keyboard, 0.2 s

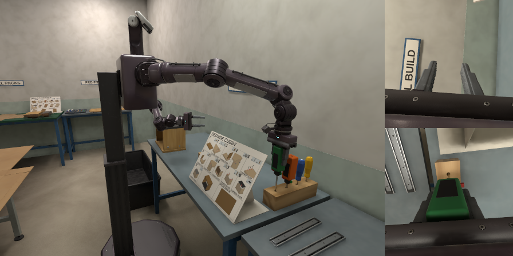R 370 340 781, -2 100 -1, -42 0 91, 42. L 66 260 1203, 100 0 -10, 0 100 0, 40. Base. Camera 556, 0 24 97, 100 0 0

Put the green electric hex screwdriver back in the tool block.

R> f16 s1 x10
